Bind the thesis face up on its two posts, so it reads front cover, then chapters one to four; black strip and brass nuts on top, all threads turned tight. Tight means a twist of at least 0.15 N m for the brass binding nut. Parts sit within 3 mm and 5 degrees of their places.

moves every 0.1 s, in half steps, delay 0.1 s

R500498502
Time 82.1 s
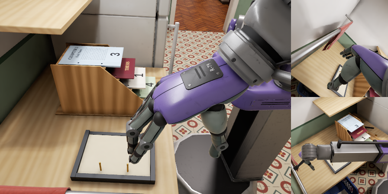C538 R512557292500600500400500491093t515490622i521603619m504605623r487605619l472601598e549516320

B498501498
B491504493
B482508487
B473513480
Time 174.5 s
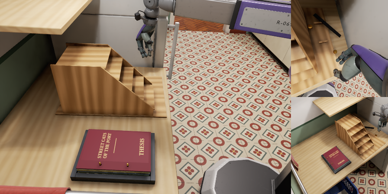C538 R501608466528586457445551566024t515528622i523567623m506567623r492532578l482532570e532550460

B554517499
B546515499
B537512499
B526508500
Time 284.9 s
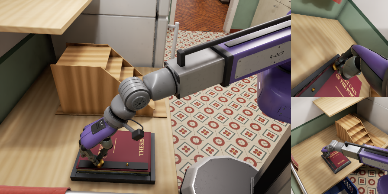C538 R471627336500600499403500475000t507541619i523553621m505553619r491529572l484530561e519572358

R504506498502592500500t511520490r500499496
R504506496502592500500r500499496l500500498
R502506496502594500500r500500496
R502506496502594498500
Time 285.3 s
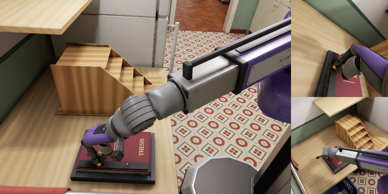C538 R471627336499600499407500538000t506541619i523552620m505553619r492528568l484530558e521572344

R500506496500594498500r500500497l500501499
R500506496500592498500
R500506496500592498500
R500506496500592498500t513515493i499497499m500496498r500501497
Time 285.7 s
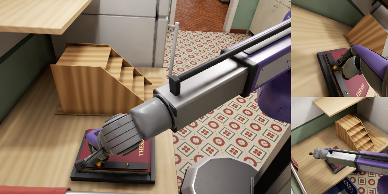C538 R472627337499600500448500586000t504542618i523551620m505553620r492528566l483531556e512573329

R498506496500594496500t513510496i499500500m500499499r500501498l501500502
R498504496500592496500
R496504496500582498500t513512495i499498499m500497498r500501500l500500503
R496504498500566498500
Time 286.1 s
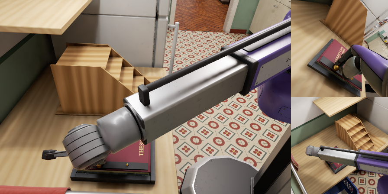C538 R472627336499600501508500600000t503543617i522552620m505555620r492529565l483531557e497573321

R496506500498542498500t514512495i499496498m500494497
R496504500498518498500
Rt515512494i499495498m500493497r500500498
Rt515513494m500492497l501500500
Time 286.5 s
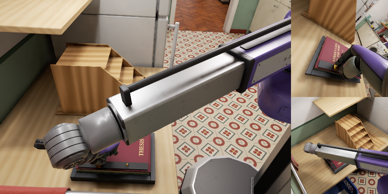C538 R472627336500600501533499595000t502546616i523552620m506556620r492530566l483531558e488573321

Rt515514493i499494498r500500497
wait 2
R494502500t513513494i499495499m499493497r500500499
R494500500t511503499i500503501m499500499r499500503l500501504
R494498500t509487504i501512502m500510502r499499507l500499507
R494496500t508480505i501514502m501515502r499501510l499501512
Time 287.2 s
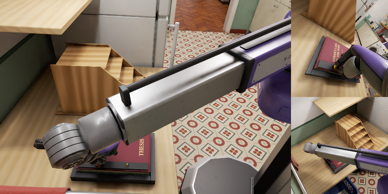C538 R472627336500600501533499594000t503546616i523552620m506556620r492529566l483531558e488573321

R498486502t506477506i501517502m501512502r500502506
R500474500t508477505r500502505
R502462500t505489503i500505500r500501503
R502462502t502499500l501501502
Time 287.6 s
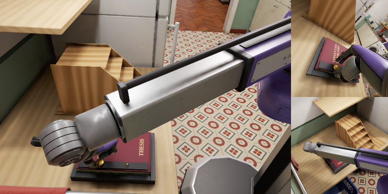C538 R471624336500600500533500594030t514525622i524570623m507570623r492531576l482532569e487570321

R502476502t499503500
hold
Rt499502500
hold
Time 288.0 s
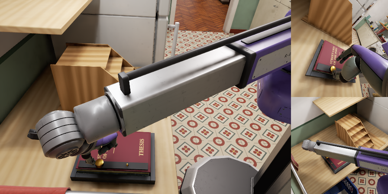C538 R471620336500600500533500594032t515523622i524571623m507570623r492531578l482532570e487566321

R502498502
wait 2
Rt500499500i500501500
Rt500492501i499510500m499492497
Rt500480502i497521499m498480488
Rt500473501i495527497m499472475
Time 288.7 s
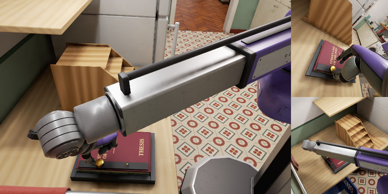C538 R471620336500600500533500594036t515520623i523577623m506566621r492531578l482532570e488566321

Rt500474498i495523495m501476470
Rt500483498i494513496m501486477
Rm501494488
Rm500498495
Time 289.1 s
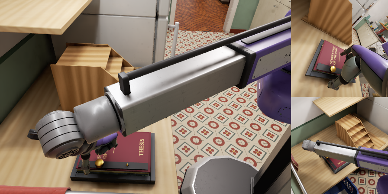C538 R471620336500600500533500594064t515491622i517603619m506538590r492531578l482532570e488566321

Rm500499498
R502490502t500504500i500497501
R502478502t500507500i500494502
R498460514500496502500t500510500i500491503
R494446536500490504500t500510500i500490503
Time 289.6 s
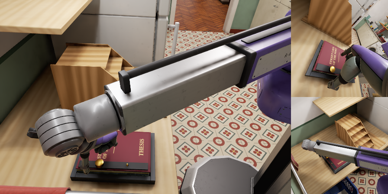C538 R471618336500600500533500594060t515494622i515600619m506537587r492531578l482532570e488565321

R492432562500484504500t500510500i500490502
R490426580502480506500t500511500i499489502
R490424592502476506500t500510500i499489501
R492426594502474508500t500508500i500490501
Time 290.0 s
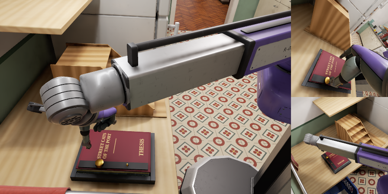C538 R469605347498600500523500597041t515506622i515588622m506536587r492531578l482532570e490554331

R494426598502472508500t500506499i500490500
R496428598502472508500t500505500i500490500
R496432600502472508500t500505500
R498434604502470510500t500506500
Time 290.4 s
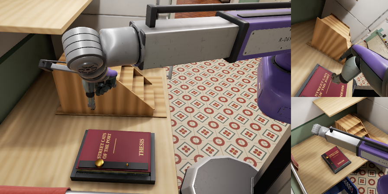C538 R468591365493600500505501600025t515515622i515575623m506536587r492531578l482532570e497542348

R500438604500470510500t500501500i500498500
R500440606500468510500t501504499i501491499m500499498r500500498l500500499
R500444608500468510500t500497500i500501500m501500500r500500499l500500501
R500448610500466510500t500501500i500502500m500500501l500500501
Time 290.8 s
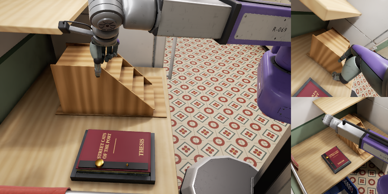C538 R467578386487599497483501599018t515519622i515569623m506536587r492531578l482532570e506532368

R503450614498464510500t500503500m500500501
R503456616496462510500t501510498i501492499m500500499r500499499l501500499
R503464618496460512500t500502500i500501500m500500499r499500500l501500500
R501474622494456512500t500501500i499500500
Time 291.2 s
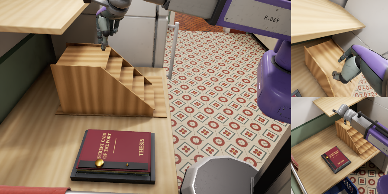C538 R467569408483598492459501591015t515523622i515569623m506536587r492531578l482532570e514525391

R501488622492452512500i499505500m500500501
R497504620490448512500
R493522614490446512500i500502500
R488544606488444512500r501500500
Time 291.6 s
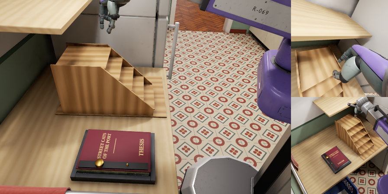C538 R466566432481596481432501573014t515524622i515570623m506536587r491531578l482532570e522524420

R482566590488444510500
R476588572486446508500
R472602550486450506500
R470610530488456506500
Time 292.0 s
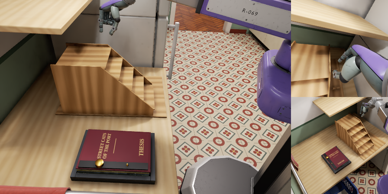C538 R463578449485593466409501542015t515524622i515571623m506536587r492532578l482532570e520535448

R466612514488460504500
R464612502490466502500
R464610494490470502500
R464612486492472502500
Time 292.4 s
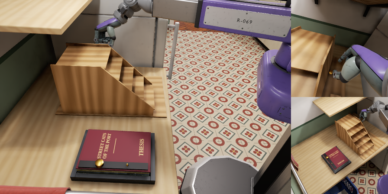C538 R456600453494590456401500514015t515524622i515571623m506536587r492532578l482532570e510555463

R464606482492474500500
R466598478494478500500
R474578480496484500500
R482554486498490500500
